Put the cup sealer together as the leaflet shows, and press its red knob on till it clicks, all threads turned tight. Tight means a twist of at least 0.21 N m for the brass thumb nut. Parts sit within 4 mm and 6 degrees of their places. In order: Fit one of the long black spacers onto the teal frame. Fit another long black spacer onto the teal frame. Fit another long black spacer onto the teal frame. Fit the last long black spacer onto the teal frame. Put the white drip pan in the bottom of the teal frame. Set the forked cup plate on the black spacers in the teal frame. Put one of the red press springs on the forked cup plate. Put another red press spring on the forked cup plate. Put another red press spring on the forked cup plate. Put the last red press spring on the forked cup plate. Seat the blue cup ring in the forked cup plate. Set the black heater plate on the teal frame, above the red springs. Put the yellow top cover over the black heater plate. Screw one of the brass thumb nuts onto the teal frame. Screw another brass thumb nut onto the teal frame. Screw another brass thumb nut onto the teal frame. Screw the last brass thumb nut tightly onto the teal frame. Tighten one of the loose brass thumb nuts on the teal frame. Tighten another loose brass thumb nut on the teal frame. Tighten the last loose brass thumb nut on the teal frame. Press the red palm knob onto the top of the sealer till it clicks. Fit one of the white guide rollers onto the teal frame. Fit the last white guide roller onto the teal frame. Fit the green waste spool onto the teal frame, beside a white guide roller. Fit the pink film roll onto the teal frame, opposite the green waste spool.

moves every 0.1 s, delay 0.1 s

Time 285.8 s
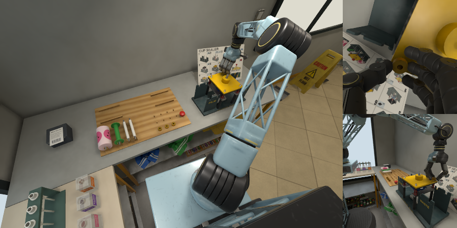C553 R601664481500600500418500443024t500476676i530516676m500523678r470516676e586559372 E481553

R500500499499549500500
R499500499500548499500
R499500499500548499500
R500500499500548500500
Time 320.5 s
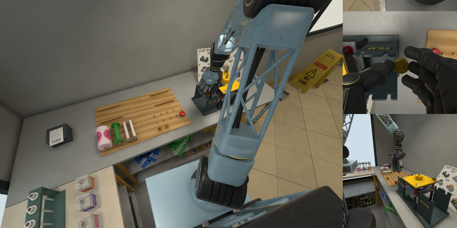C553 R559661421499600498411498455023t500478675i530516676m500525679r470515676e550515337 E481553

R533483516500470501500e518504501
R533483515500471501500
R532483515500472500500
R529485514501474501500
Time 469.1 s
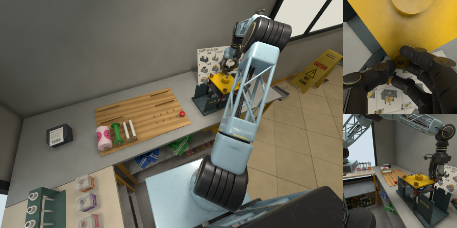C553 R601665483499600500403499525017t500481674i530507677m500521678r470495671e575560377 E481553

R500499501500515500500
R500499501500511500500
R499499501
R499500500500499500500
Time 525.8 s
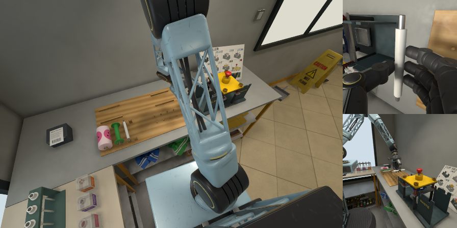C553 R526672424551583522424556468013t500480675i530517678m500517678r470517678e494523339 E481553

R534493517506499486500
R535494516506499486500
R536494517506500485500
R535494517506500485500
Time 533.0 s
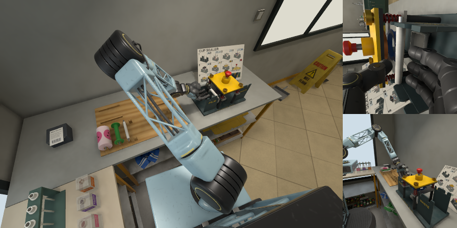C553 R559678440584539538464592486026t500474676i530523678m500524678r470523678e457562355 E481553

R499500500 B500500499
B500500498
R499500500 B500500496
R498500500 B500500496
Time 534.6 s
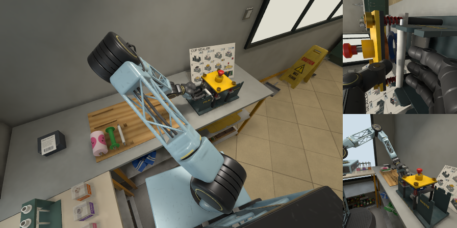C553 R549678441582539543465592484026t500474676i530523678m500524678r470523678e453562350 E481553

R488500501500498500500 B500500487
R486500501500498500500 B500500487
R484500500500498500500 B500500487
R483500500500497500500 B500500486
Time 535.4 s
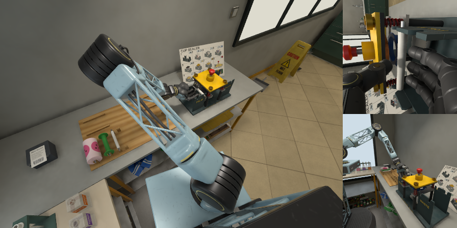C553 R536678441579539548466592481026t500474676i530523678m500524678r470523678e449561344 E481553

R481500499500497500500 B500500483
R480500499500497500500 B500500482
R479500499500496500500 B500500482
R478500498500496500500 B500500481
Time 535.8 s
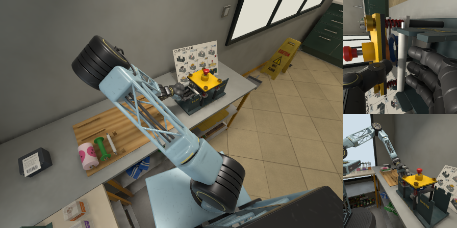C553 R528678441576539552467592480026t500474676i530523678m500524678r470523678e447560341 E481553

R477500497500496500500 B500500481
R477500497500497500500 B500500481
R477500498500496500500 B500500480
R477500498500496500500 B500500479
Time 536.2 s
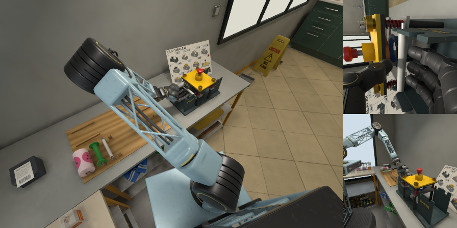C553 R518678440573539556468592478026t500474676i530523678m500524678r470523678e444559336 E481553

R477500497500496500500 B500500479
R476500496500496500500 B500500479
R474500495500496500500 B500500478
R474500495500496500500 B500500477
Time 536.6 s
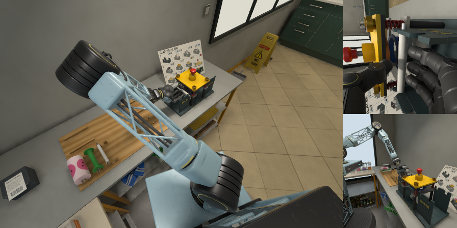C553 R509678438570539560470592476026t500474676i530523678m500524678r470523678e442558331 E481553

R474500495500496500500 B500500477
R474500494500495500500 B500500477
R473500493500495500500 B500500476
R473499493500495500500 B500500476
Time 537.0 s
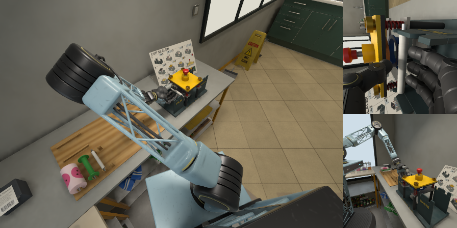C553 R497678436566539565472592474026t500474676i530523678m500524678r470523678e440558325 E481553

R473500493500495500500 B500500476
R472500492500495500500 B500500476
R471500491500495500500 B500500475
R471500490500495500500 B500500475
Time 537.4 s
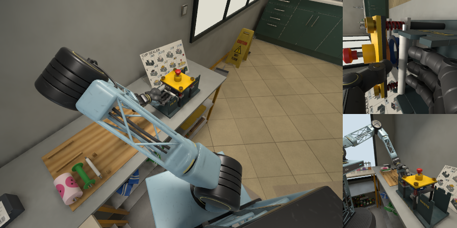C553 R485678433561539569473592472026t500474676i530523678m500524678r470523678e438557319 E481553

R472500490500495500500 B500500474
R472500489500495500500 B500500474
R472500489500495500500 B500500474
R471500488500495500500 B500500474
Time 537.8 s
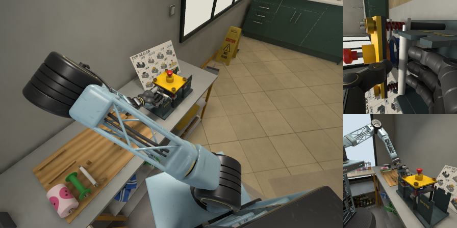C553 R474678428556539573476592470026t500474676i530523678m500524678r470523678e436556313 E481553

R470500487500495500500 B500500474
R471500486500495501500 B500500474
R472500486500495500500 B500500474
R472500486500494500500 B500500473
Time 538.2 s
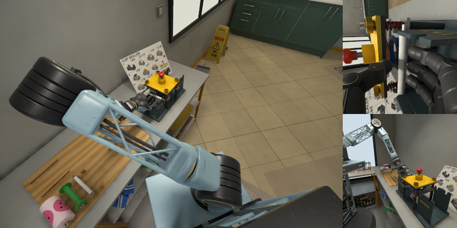C553 R461678423551539577477592468026t500474676i530523678m500524678r470523678e434555307 E481553

R472500485500494500500 B500500473
R472500484500495500500 B500500473
R472500483500495500500 B500500473
R472500483500494500500 B500500473
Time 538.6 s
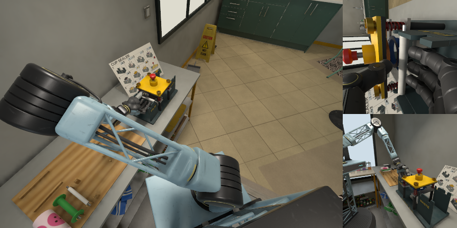C553 R449678416545539581480592467026t500474676i530523678m500524678r470523678e433554300 E481553

R473500482500494500500 B500500473
R473500481500495500500 B500500473
R473500481500495500500 B500500473
R473500481500494500500 B500500473
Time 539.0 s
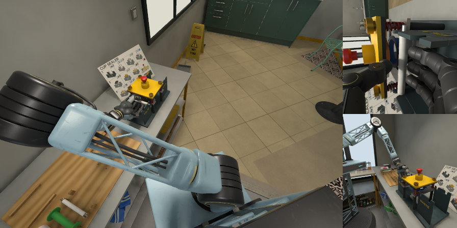C553 R438678409538539584483592465026t500474676i530523678m500524678r470523678e433553294 E481553

R474500481500494500500 B500500473
R474500480500495500500 B500500473
R474500479500495500500 B500500473
R474500478500494500500 B500500473
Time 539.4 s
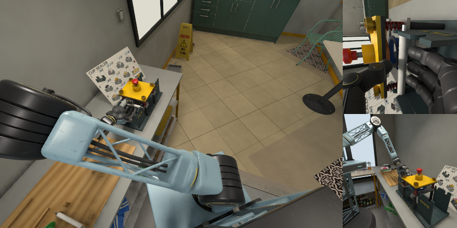C553 R427678401532539587486592464026t500474676i530523678m500524678r470523678e432553287 E481553

R476500478500494500500 B500500473
R476500478500495501500 B500500473
R477500478500495501500 B500500473
R477500477500494500500 B500500474
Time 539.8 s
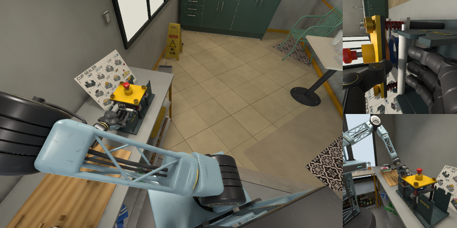C553 R416678391524539589488592463026t500474676i530523678m500524678r470523678e433552281 E481553

R478500476500494500500 B500500474
R478500476500495500500 B500500474
R479500476500495500500 B500500474
R479500476500495500500 B500500475
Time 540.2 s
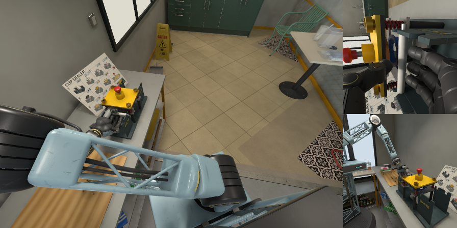C553 R407678382517539590491592462026t500474676i530523678m500524678r470523678e433552275 E481553

R480499475500494500500 B500500475
R481500476500495500500 B500500475
R482500476500495500500 B500500475
R482500476500495500500 B500500476
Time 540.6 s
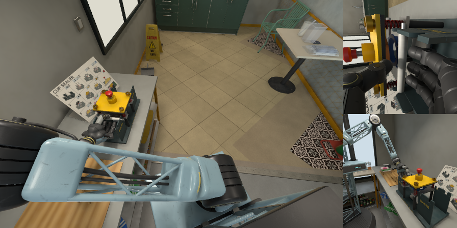C553 R399678372511539591494592461026t500474676i530523678m500524678r470523678e434551269 E481553

R482500475500495500500 B500500476
R483500475500495500500 B500500476
R484500476500495500500 B500500476
R485500475500495500500 B500500477
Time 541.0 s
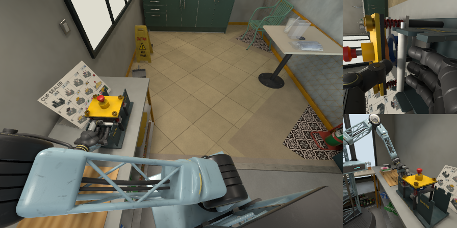C553 R392678361504539592497592461026t500474676i530523678m500524678r470523678e435551264 E481553

R485500475501495500500 B500500478
R486500475500495500500 B500500478
R487500476500495500500 B500500478
R488499477500496500500 B500500479
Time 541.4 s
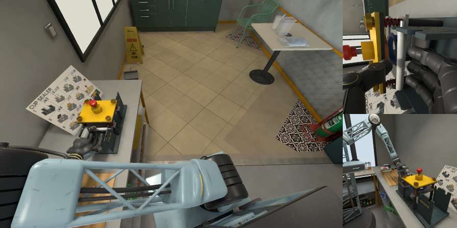C553 R385678351498539592499592461026t500474676i530523678m500524678r470523678e436551258 E481553

R488500476500496500500 B500500479
R488500476500496500500 B500500480
R489500478500495500500 B500500480
R490499478500495500500 B500500481
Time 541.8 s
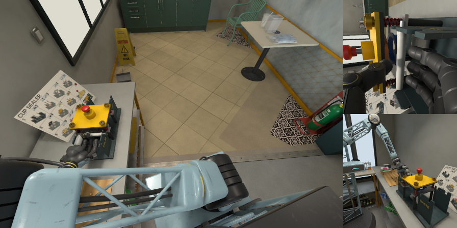C553 R380678341492539592502592461026t500474676i530523678m500524678r470523678e437551254 E481553

R490500478500496500500 B500500481
R491500477500496501500 B500500481
R491500478500496501500 B500500482
R492500479500496500500 B500500483
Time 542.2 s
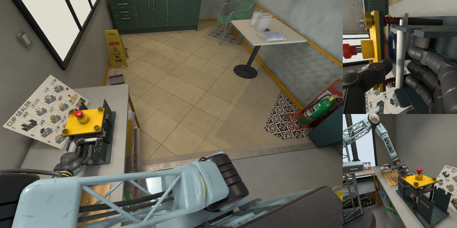C553 R376678332487539591504592462026t500474676i530523678m500524678r470523678e438551250 E481553

R492499479500496500500 B500500483
R493500480500497500500 B500500483
R494499482500497500500 B500500484
R494500481500497500500 B500500485
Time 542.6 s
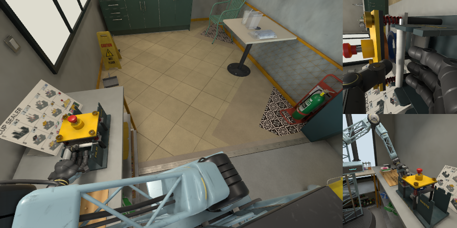C553 R373678324482539591506592462026t500474676i530523678m500524678r470523678e439551246 E481553

R494500480500496500500 B500500486
R494500481500497500500 B500500486
R495500484500497500500 B500500487
R496500485500497500500 B500500487
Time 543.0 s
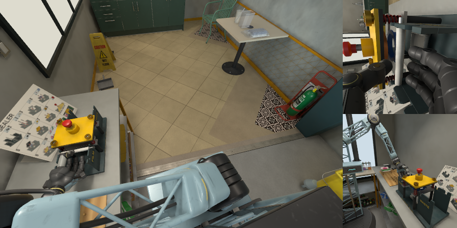C553 R370678316478539590507592462026t500474676i530523678m500524678r470523678e440551243 E481553

R496500484500497500500 B500500488
R496499485500498500500 B500500489
R496500486500498500500 B500500490
R497500486500497500500 B500500490
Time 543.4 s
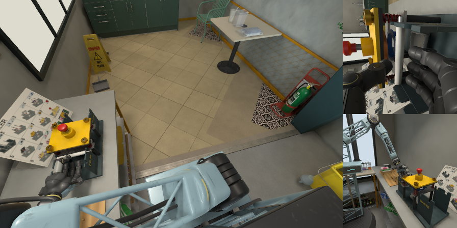C553 R369678310475539589509592462026t500474676i530523678m500524678r470523678e441551240 E481553

R497500486 B500500490
R498499488500498500500 B500500491
R498500490500498500500 B500500492
R498500490500498500500 B500500493
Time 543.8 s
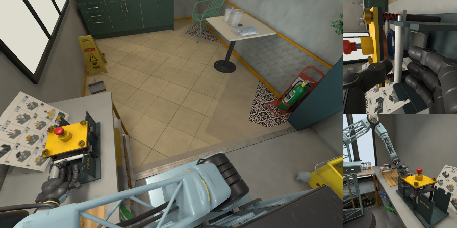C553 R367678305472539588510592463026t500474676i530523678m500524678r470523678e442551238 E481553

R498500490500498500500 B500500493
R498499491 B500500494
R499499492500499500500 B500500495
R499499492500499500500 B500500496
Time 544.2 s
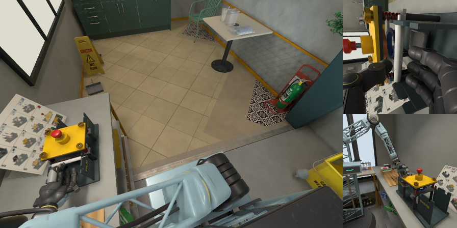C553 R367678301471539587511592463026t500474676i530523678m500524678r470523678e443551237 E481553

R499500493 B500500496
R499500495500499500500 B500500497
R499500496 B500500497
R500500496500499500500
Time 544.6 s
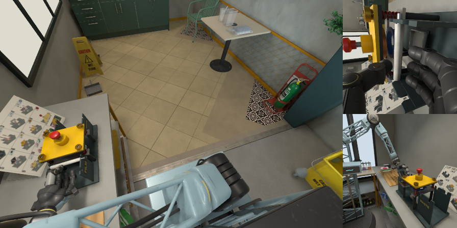C553 R366678299469539587512592463026t500474676i530523678m500524678r470523678e443551236 E481553

R500500496
R501500504
R502500511500502500500 B500500501
B501500503
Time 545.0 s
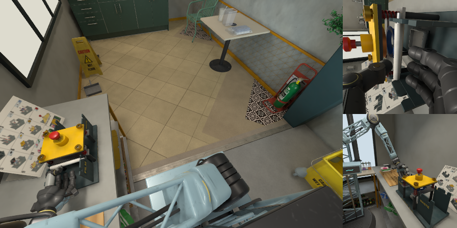C553 R366678300470539587512592463026t500474676i530523678m500524678r470523678e443551236 E481553

R502499504 B502500505
R502499500 B502500507
R502499502 B502500508
R502500503500501500500 B503500509
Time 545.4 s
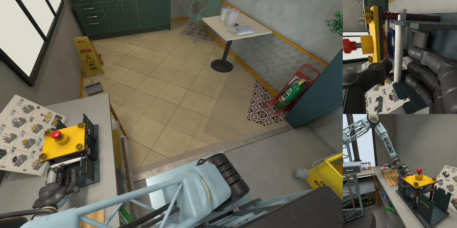C553 R367678301470539587511592463026t500474676i530523678m500524678r470523678e443550237 E481553

R503500505500502501500 B504500511
R504500507500502501500 B505500512
R505500508500502500500 B505500514
R506499509500503500500 B505500515
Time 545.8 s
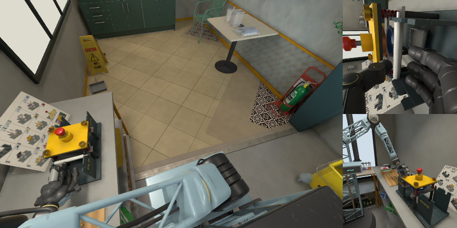C553 R368678303472538588510592463026t500474676i530523678m500524678r470523678e443550238 E481553

R506499510500503500500 B505500516
R506500511500503500500 B506500517
R507500514500503500500 B507500519
R508500514500503500500 B507500520
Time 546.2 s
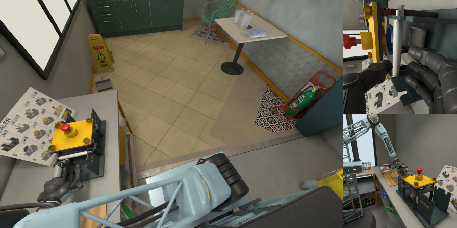C553 R371678308476538589508592462026t500474676i530523678m500524678r470523678e442550240 E481553

R509499514500504500500 B507500521
R509500514500504500500 B508500522
R509500516500504500500e499500503 B508500523
R510500518500504500500 B508500524
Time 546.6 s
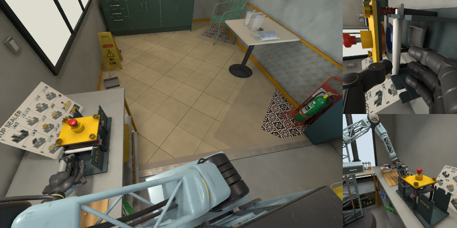C553 R375678314481538590506592462026t500474676i530523678m500524678r470523678e441550241 E481553

R512499517500505500500 B508500524
R512499518500505500500 B509500525
R513500520500505500500 B509500525
R513500519500505500500 B509500526
